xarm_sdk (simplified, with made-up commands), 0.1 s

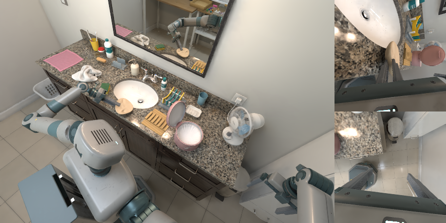R 509 -512 254, 0 0 -100, 0 -100 0, 128. L 360 474 40, 55 -63 -54, 36 -41 84, 13. Base. Camera 62 -258 984, 47 39 -80, 74 -67 10
right.set_servo_cartesian([509.3, -511.8, 253.8, -179.9, 0.1, 0.0])
right.set_gripper_position(850)
left.set_servo_cartesian([360.3, 474.5, 40.2, 122.9, 0.3, 41.3])
left.set_gripper_position(87)
base.move(0.0, 0.0, 0.0)

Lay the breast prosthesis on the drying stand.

right.set_servo_cartesian([509.1, -512.0, 253.6, -179.8, 0.1, 0.0])
left.set_servo_cartesian([361.9, 474.1, 63.3, 123.0, 0.4, 41.3])
left.set_gripper_position(71)
base.move(0.0, 0.1, 0.0)
